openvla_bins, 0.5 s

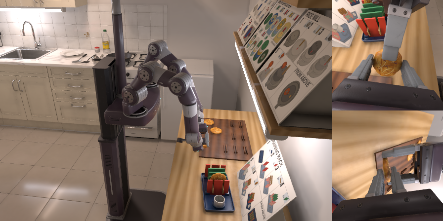R 191 197 1526, 28 30 91, -8 -94 33, 20. L 198 201 1556, 6 94 -33, -96 15 25, 69. Base. Camera 998, 0 -89 -46

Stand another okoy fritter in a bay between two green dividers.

128 128 128 128 128 128 36 128 128 128 128 128 128 184 128 128 128
